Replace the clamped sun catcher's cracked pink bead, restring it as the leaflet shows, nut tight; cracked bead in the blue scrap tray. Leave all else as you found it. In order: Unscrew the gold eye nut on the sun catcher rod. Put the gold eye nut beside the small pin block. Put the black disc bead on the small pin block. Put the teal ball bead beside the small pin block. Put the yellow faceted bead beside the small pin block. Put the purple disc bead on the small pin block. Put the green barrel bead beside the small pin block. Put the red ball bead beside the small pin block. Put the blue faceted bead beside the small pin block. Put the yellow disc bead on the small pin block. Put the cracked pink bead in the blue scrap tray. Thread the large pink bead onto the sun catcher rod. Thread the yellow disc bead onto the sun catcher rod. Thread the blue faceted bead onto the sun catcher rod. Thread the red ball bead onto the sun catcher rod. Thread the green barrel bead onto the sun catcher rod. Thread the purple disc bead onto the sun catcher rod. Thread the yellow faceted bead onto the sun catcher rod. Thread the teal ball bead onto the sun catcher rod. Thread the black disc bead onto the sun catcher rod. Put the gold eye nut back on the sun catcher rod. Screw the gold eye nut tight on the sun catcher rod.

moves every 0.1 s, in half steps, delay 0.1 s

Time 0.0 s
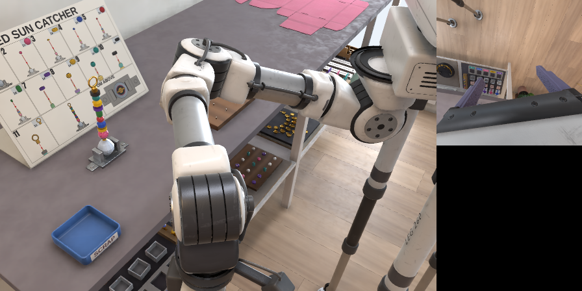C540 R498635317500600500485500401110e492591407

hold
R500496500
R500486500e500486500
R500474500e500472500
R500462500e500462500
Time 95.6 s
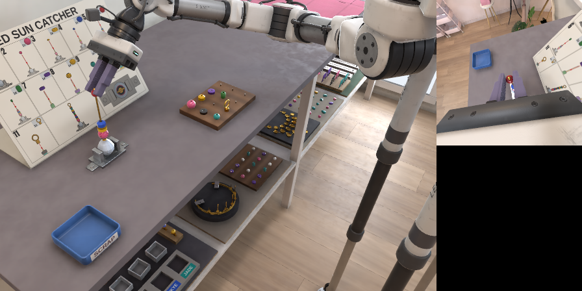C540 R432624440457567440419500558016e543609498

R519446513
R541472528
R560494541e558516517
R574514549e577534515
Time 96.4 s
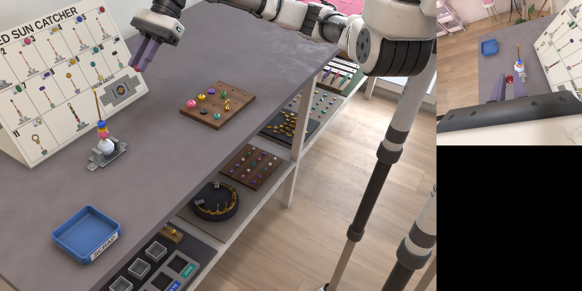C540 R457620457456567440419500559016e565611503

R583544554
R583546554
R581544556
R581544556
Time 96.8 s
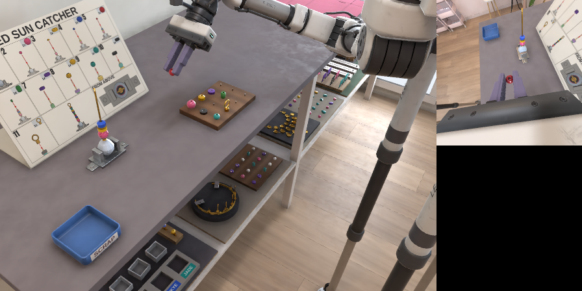C540 R475630469456567440419500559016e584619501

R583546554
R583546554
R581544556
R581544556
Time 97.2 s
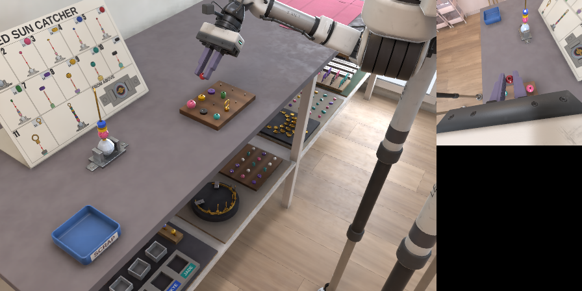C540 R493639482456567440419500559016e601625495

R579546553
R571550548
R557556539
R540558526
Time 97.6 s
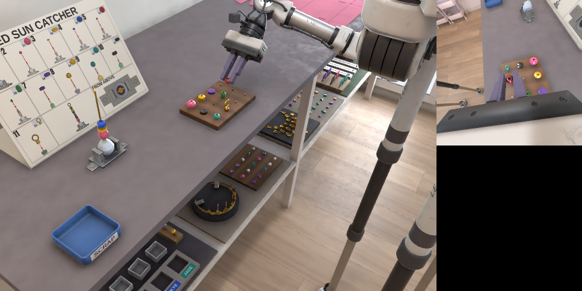C540 R509650493456567440419500559016e613629488

R524554516
R511540510
R505526504
hold
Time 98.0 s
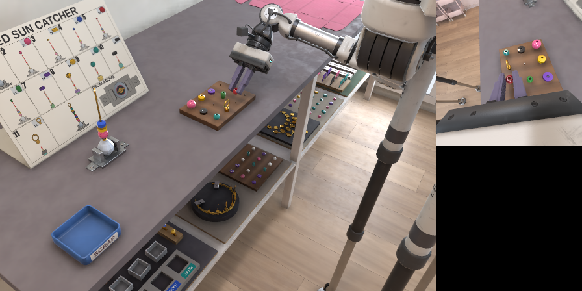C540 R514660496457567440419500558016e616632484

hold
R500500500
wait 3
R500502500
R500506500
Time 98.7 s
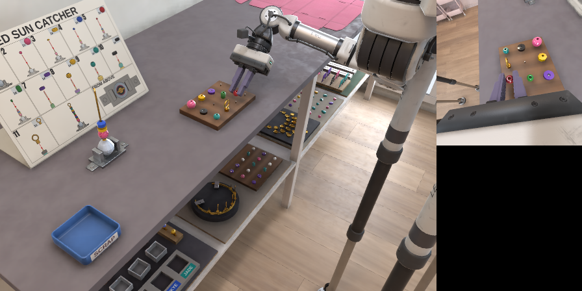C540 R514661496457567440419500558016e616633484

R500510500e498512493
R502510501e495518490
R502510501e495516490
R500510500
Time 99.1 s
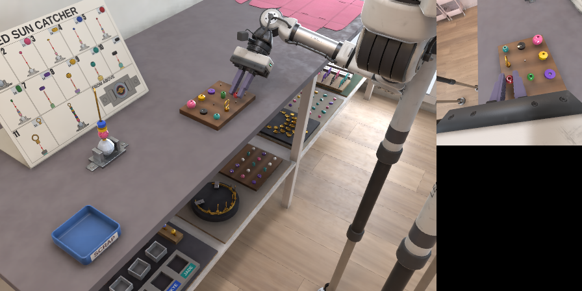C540 R514663496457567440419500558016e615635482

R500510500
R500510500
R500510500
R500512500e495516490
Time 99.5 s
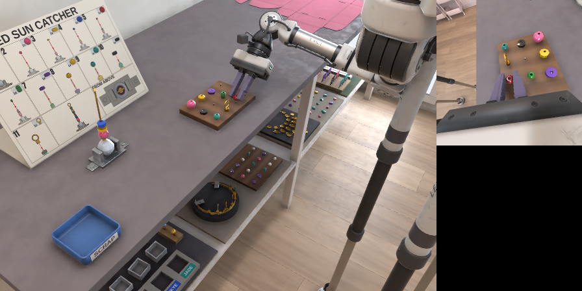C540 R514665496457567440419500558016e615636481

R500512500e493518489
R500510500e496512492
R500508500e499504496
hold
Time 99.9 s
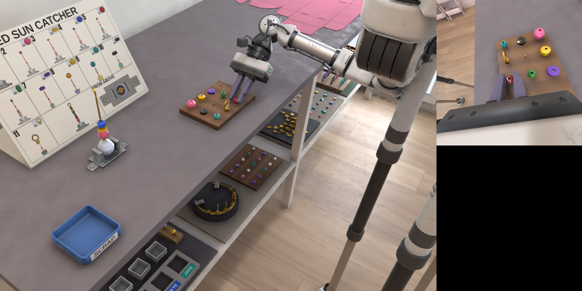C540 R514668496457567440419500559016e613639480

hold
hold
R500502500500500500514
hold
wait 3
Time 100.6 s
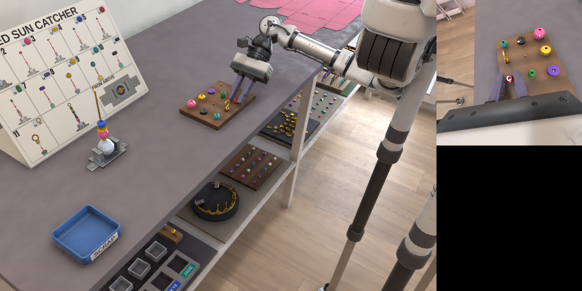C540 R514668496457567440419500559027e613639479

hold
hold
hold
R500486500
R500472500
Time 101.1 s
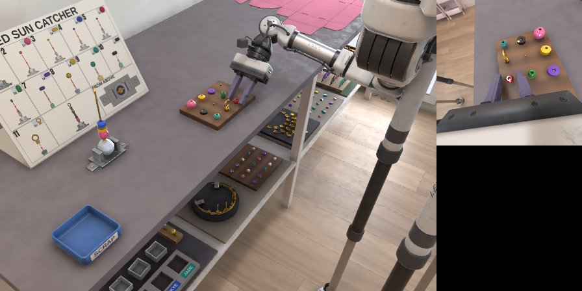C540 R514668496457567440419500559030e613639479

R491454495
R478444489
R459452476
R442466466
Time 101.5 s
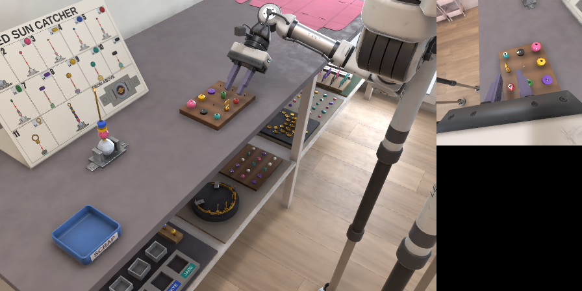C540 R511657494457567440419500559030e613636482

R424480456
R415488451
R413490451
R413490451
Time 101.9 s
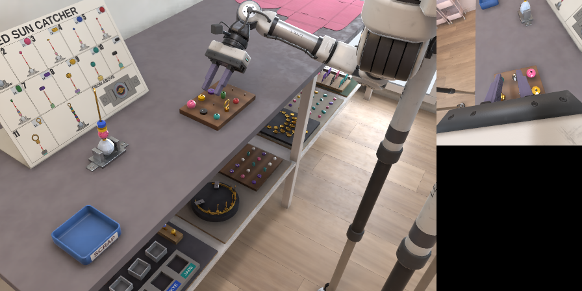C540 R494653484457567440419500558030e604635488

R411490450
R411492450
R412492453
R412490453500502500503
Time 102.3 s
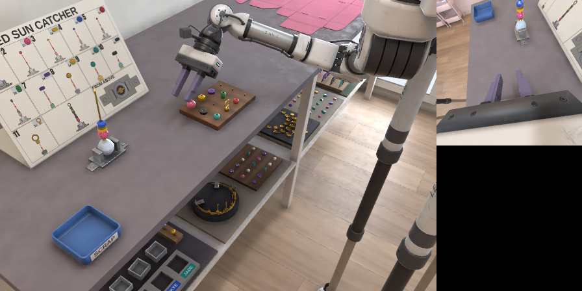C540 R475651473457567439419500558030e589634492

R413490451
R413492451
R413492451
R417492452
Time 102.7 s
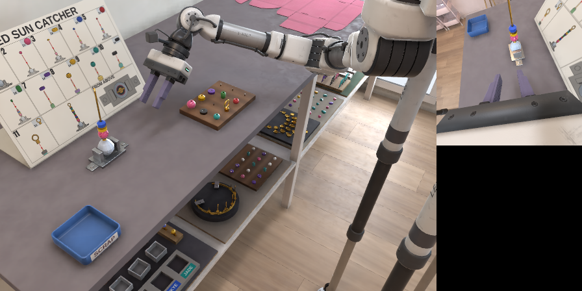C540 R456649462457567440419501558033e572631495

R429494454
R441496456
R451498457
R458500455
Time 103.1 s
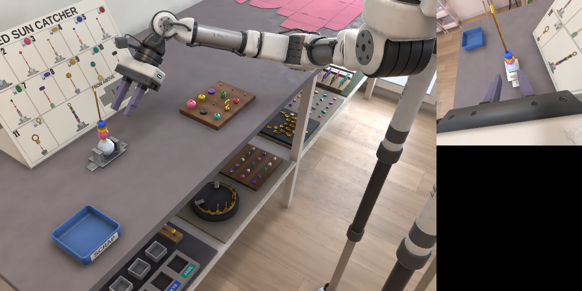C540 R441648451457567440419501558033e556627494

R464500457e461502485
R469500458
R478500470
R487500481
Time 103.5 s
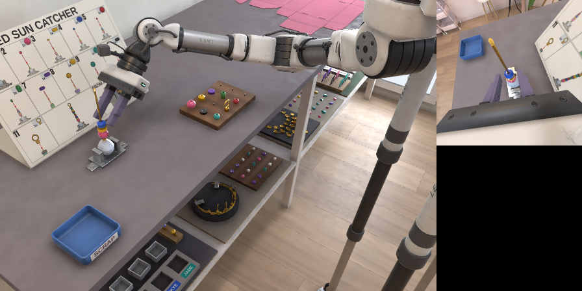C540 R434648442457567440419500559033e548627491

R494500494
hold
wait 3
R500500500500500500467
hold
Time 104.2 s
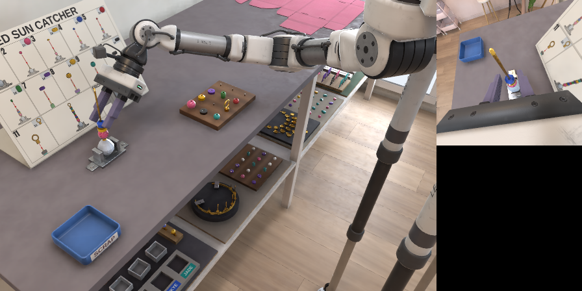C540 R432648441456567440419500559033e546627491

hold
hold
hold
hold
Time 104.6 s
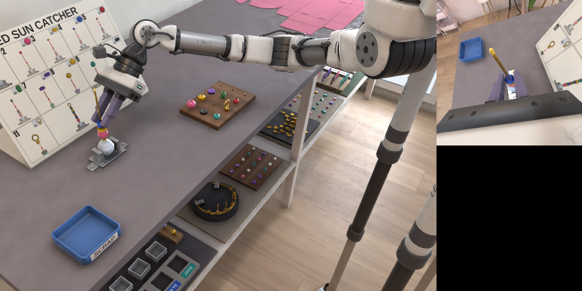C540 R432648441456567440419500559020e546627491

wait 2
R501486498
R499468497
R498440499
R500416500
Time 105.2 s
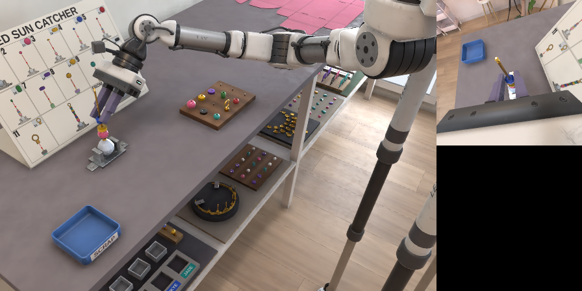C540 R432643441457567440419500559020e545625492

R500402500
R500402500
R501412503
R506430506
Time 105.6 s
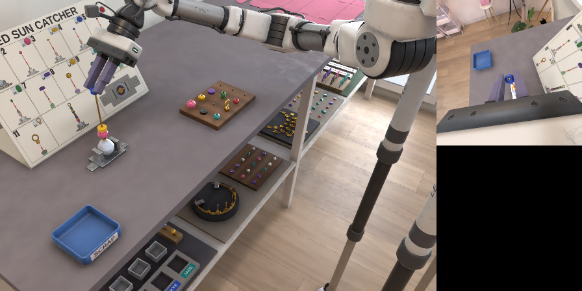C540 R432622441456567440419500559020e542615495

R520456521
R536478539
R553500557
R564516569
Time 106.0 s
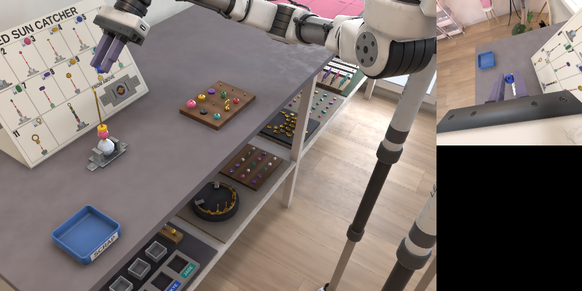C540 R438614447456567440419500559020e545610498

R568528575
R568534575
R569538573
R569540573
